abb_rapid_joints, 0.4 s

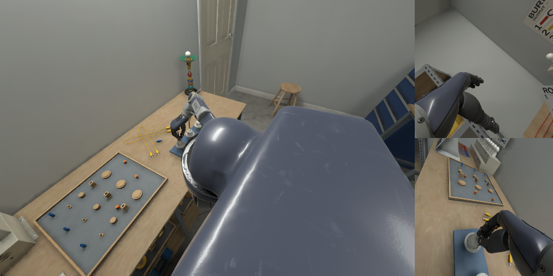R joints 69 64 -43 23 78 -93 -98, 415 -581 107, -3 11 -99, 71 70 6, 0, tips 15 40 124, 24 54 127, 6 47 124, -10 43 56, -22 42 51. L joints 82 28 -73 134 -39 -82 33, 398 457 393, 34 71 -62, -45 -46 -77, 96, tips 15 12 123, 21 -106 124, 4 -106 125, -13 -107 122, -28 -104 102. Torso joints 609. Base. Head -70 46. Camera 60 -77 721, 23 -65 -72, -94 -34 0
T_ROB_R: MoveAbsJ [69.3,63.8,-43.0,23.2,77.5,-93.2,-98.4], vmax, fine, tool0;
T_ROB_R: g_MoveTo 0.0;
T_ROB_R: Set_thumb [15.2,40.1,124.0];
T_ROB_R: Set_index [24.3,53.9,126.6];
T_ROB_R: Set_middle [6.1,47.2,123.9];
T_ROB_R: Set_ring [-9.9,42.8,55.9];
T_ROB_R: Set_little [-21.7,41.5,51.0];
T_ROB_L: MoveAbsJ [81.8,27.6,-72.5,134.3,-39.4,-82.1,33.4], vmax, fine, tool0;
T_ROB_L: g_MoveTo 96.0;
T_ROB_L: Set_thumb [15.0,12.0,123.1];
T_ROB_L: Set_index [21.1,-105.7,124.2];
T_ROB_L: Set_middle [4.0,-106.2,125.3];
T_ROB_L: Set_ring [-12.5,-106.9,121.5];
T_ROB_L: Set_little [-28.1,-104.4,102.2];
Set_torso [609.2];
Set_base [0.0,0.0,0.0];
Set_head [-70.1,46.1];

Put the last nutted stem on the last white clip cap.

T_ROB_R: MoveAbsJ [84.0,47.2,-43.9,57.2,68.1,-77.8,-59.6], vmax, fine, tool0;
T_ROB_R: g_MoveTo 0.1;
T_ROB_R: Set_thumb [16.0,49.3,121.0];
T_ROB_R: Set_index [22.3,44.9,123.6];
T_ROB_R: Set_middle [6.1,45.2,122.9];
T_ROB_R: Set_ring [-9.9,43.0,55.6];
T_ROB_R: Set_little [-21.3,41.5,51.0];
T_ROB_L: MoveAbsJ [81.5,27.9,-72.3,134.3,-39.2,-82.3,33.4], vmax, fine, tool0;
